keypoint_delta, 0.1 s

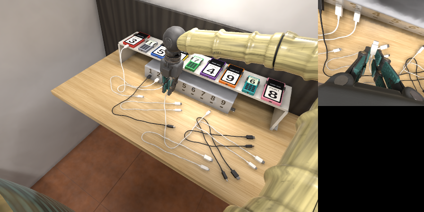R 75 532 603, 0 100 -1, 84 -1 -54, 15. Camera 1427, 4 73 68, 100 -6 0

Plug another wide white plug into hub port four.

R500537514511500495486501512
